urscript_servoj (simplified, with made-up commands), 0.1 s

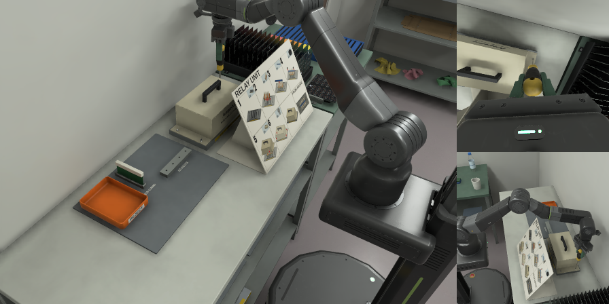R joints 16 64 34 0 82 -33, 731 -260 197, -1 0 -100, 30 -95 0, 31. Torso joints 527. Base. Camera 74 901 934, 34 -66 -68, -87 -50 5
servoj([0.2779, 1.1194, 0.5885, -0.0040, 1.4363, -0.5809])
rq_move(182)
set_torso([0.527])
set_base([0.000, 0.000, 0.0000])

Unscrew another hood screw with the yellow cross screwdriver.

servoj([0.2791, 1.1201, 0.5916, 0.0015, 1.4370, -1.0713])
rq_move(204)
set_base([0.000, 0.000, -0.0001])
